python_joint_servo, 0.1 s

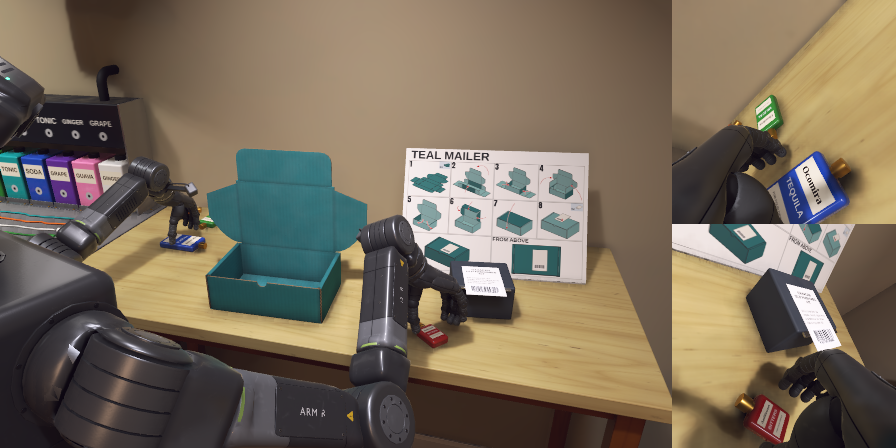R joints 54 22 -26 84 8 -99 39, 616 -285 40, -5 -9 -99, 89 -46 0, 58, tips 15 10 125, 21 83 126, 4 83 125, -13 84 122, -28 86 109. L joints 59 31 -16 61 22 -78 8, 659 443 39, -3 10 -99, -97 -24 1, 84, tips 15 3 124, 21 -96 125, 3 -96 125, -13 -97 122, -28 -98 106. Torso joints 262. Base. Camera -177 -588 608, 77 50 -40, 54 -84 -2
right.servo_j([0.938, 0.380, -0.459, 1.464, 0.137, -1.723, 0.686])
right.gripper.move(0.058)
right.move_thumb(0.015, 0.010, 0.125)
right.move_index(0.021, 0.083, 0.126)
right.move_middle(0.004, 0.083, 0.125)
right.move_ring(-0.013, 0.084, 0.122)
right.move_little(-0.028, 0.086, 0.109)
left.servo_j([1.036, 0.546, -0.283, 1.066, 0.385, -1.353, 0.145])
left.gripper.move(0.084)
left.move_thumb(0.015, 0.003, 0.124)
left.move_index(0.021, -0.096, 0.125)
left.move_middle(0.003, -0.096, 0.125)
left.move_ring(-0.013, -0.097, 0.122)
left.move_little(-0.028, -0.098, 0.106)
torso.move(0.262)
base.move(0.000, 0.000, 0.000)

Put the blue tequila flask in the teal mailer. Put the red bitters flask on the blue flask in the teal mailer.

right.servo_j([0.900, 0.379, -0.463, 1.448, 0.122, -1.672, 0.701])
right.gripper.move(0.054)
right.move_thumb(0.015, 0.013, 0.125)
right.move_index(0.021, 0.080, 0.126)
right.move_middle(0.004, 0.080, 0.125)
right.move_ring(-0.013, 0.081, 0.122)
right.move_little(-0.028, 0.084, 0.109)
left.servo_j([1.001, 0.539, -0.282, 1.054, 0.378, -1.305, 0.151])
left.gripper.move(0.080)
left.move_thumb(0.015, -0.001, 0.124)
left.move_index(0.021, -0.094, 0.125)
left.move_middle(0.004, -0.093, 0.125)
left.move_ring(-0.013, -0.094, 0.122)
